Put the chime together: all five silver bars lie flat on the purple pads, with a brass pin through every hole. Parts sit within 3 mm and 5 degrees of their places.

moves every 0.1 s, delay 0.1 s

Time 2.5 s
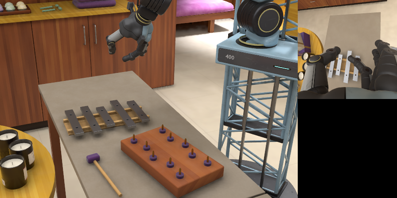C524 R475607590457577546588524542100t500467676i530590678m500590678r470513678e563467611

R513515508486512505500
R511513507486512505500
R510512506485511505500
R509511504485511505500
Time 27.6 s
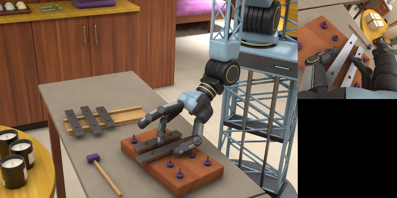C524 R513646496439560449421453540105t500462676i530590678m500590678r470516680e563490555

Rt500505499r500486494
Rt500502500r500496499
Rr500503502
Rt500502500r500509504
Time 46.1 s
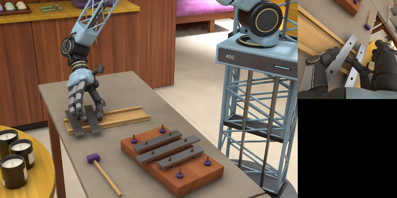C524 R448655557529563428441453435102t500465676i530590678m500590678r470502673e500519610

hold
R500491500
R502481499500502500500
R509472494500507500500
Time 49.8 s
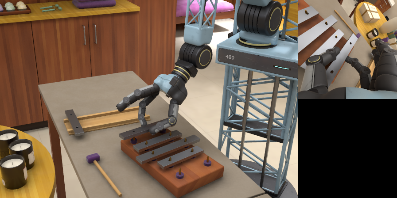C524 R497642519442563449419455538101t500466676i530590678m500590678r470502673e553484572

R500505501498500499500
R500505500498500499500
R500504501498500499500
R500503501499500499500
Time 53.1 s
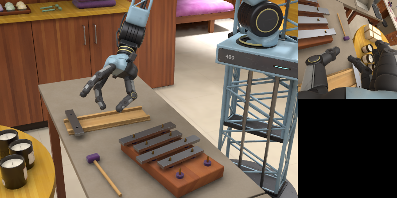C524 R467632534479559422412455489101t500465676i530590678m500590678r470512678e529486611

R472505516499482501500
R471506515499482501500
R470507515500482501500
R470508515500482502500
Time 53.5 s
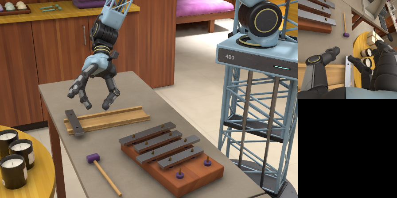C524 R455634541500558419418453466101t500465676i530590678m500590678r470512678e518495616

R469510516499482502500
R467514516499483501500
R468517516499484501500
R474519513499487501500
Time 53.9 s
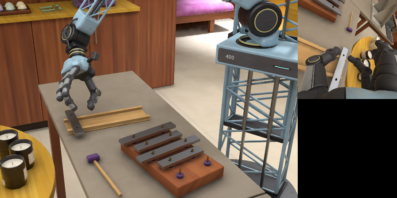C524 R441639548520558421431451446101t500465676i530590678m500590678r470512678e506510615

R481518510500491501500
R489516505500494501500
R495511501500497501500
R498506500500499500500
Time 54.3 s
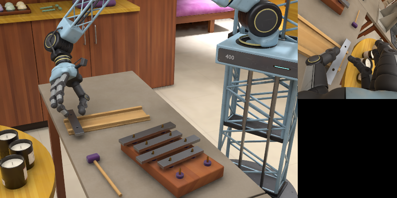C524 R435647552530558424440450438101t500465676i530590678m500590678r470512678e497524615

hold
R501501500
hold
R500500500
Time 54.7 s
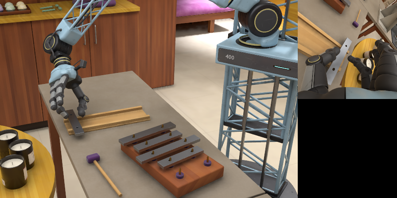C524 R434648552531558424440450438101t500465676i530590678m500590678r470512678e496526614

hold
R500503500
R501510500500499501500
R501515500
R500515500e495510504
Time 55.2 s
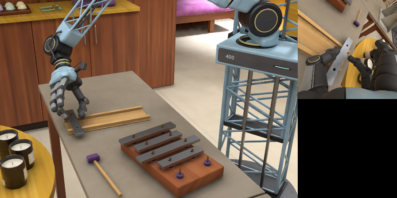C524 R434651552531558425441450437101t500465676i530590678m500590678r470512678e495527614

R500510500e496507504
R500505500
hold
hold
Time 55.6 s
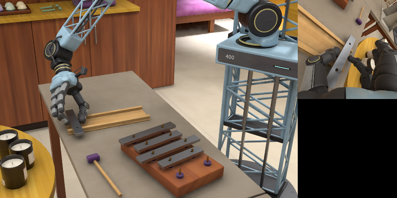C524 R434655552531558425441450437101t500465676i530590678m500590678r470512678e493531615

hold
R500500500t500502500r500492496
Rr500484493
Rr500484492
Rt500502500r500485492
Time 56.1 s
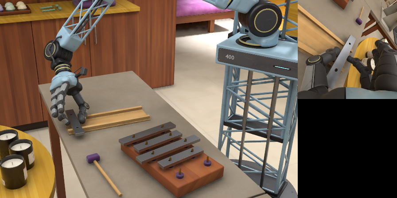C524 R434655552531558425441450437101t500466676i530590678m500590678r470506675e493531615

Rt500504500r500485492
Rt500507499r500485491
Rt500510498
Rt500513497
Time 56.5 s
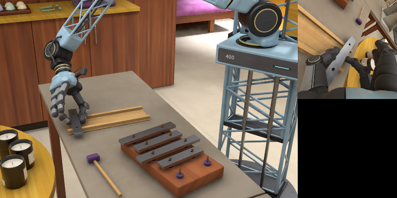C524 R434655552531558425441450437102t500465676i530590678m500590678r470502673e493531615

Rt500515496
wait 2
R501491500500501500500
R503481498
R512474491500504500500
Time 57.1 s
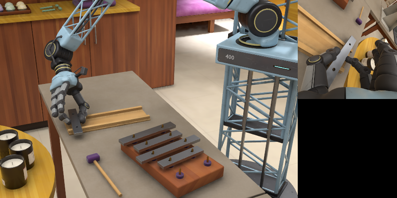C524 R434654552530558424440450437101t500466676i530590678m500590678r470503673e494530615

R522474482500507500500
R533476474500509500500
R539480469500511500500e528459497
R542485467499514500500e528461498
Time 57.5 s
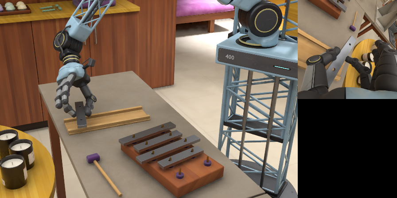C524 R443643545523558422435450443101t500466676i530590678m500590678r470503673e502515613

R543487467499515500500e529464496
R544490466500516499500e529467494
R543492466500517499500e527472495
R538493471500515500500e521478500
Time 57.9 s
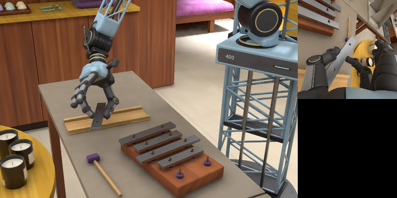C524 R460638530505557418424449460100t500466676i530590678m500590678r470503673e515500611

R533495475500513500500e517483498
R529496477500513500500
R529496476500512500500
R529496477500512500500
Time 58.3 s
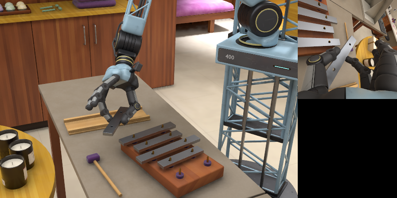C524 R475635518487558419417450477100t500466676i530590678m500590678r470503673e523491609

R527497478500512500500
R527498477500512499500
R528497476499512499500
R529497476499513500500
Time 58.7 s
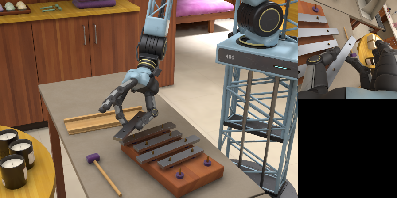C524 R487634508473558423414450492100t500466676i530590678m500590678r470503673e532487598

R528498477500513500500
R528499476500512500500
R528499476500512500500
R528499476500511500500
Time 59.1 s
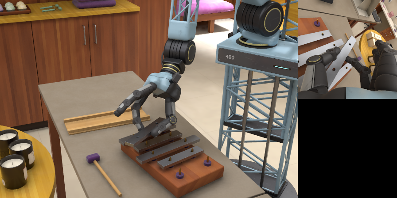C524 R499634499460558429413451508100t500466676i530590678m500590678r470503673e544484583

R530500475500511500500
R530501474500511500500
R531501472500511501500
R533502471500511501500
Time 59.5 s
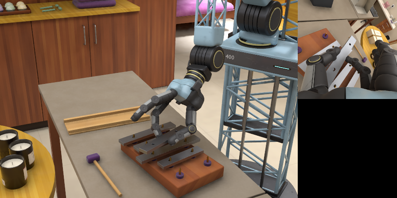C524 R511634488449558436416451522100t500466676i530590678m500590678r470503673e557484569

R533504472500510500500
R529506474500509500500
R522507480500506500500
R515508487500504500500
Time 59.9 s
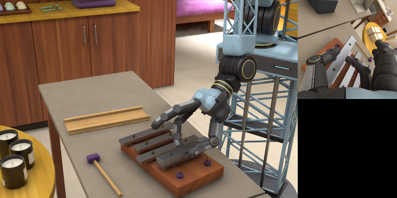C524 R524636477440558444420450534100t500466676i530590678m500590678r470503673e570487556

R507506494
R502504497
R501502499
hold
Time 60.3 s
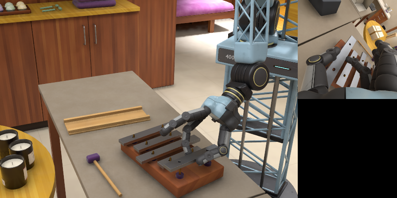C524 R528639473438558447422450537100t500466676i530590678m500590678r470503673e573490551

hold
hold
hold
R500501501500501500500
R501503503
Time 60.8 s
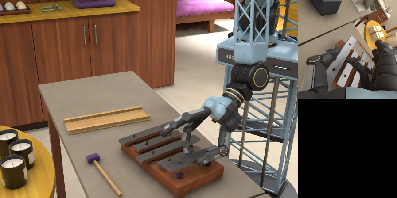C524 R528639473438558447422450537100t500466676i530590678m500590678r470503673e573490550

R501505502501501499500
R500505501
R500505500
R500505500
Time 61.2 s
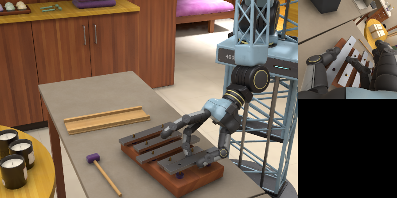C524 R529642474438559448422450538100t500466676i530590678m500590678r470503673e573491549

R500505500499500500500
R500506501
R500506501
R500504500499500499500
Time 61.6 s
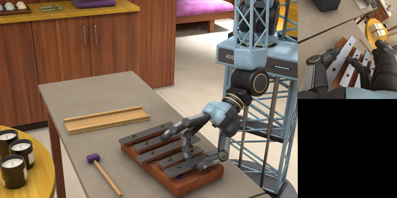C524 R529644474438558447422451538100t500466676i530590678m500590678r470503673e571493547

R500503500
R500503501
R500503500
R500502500
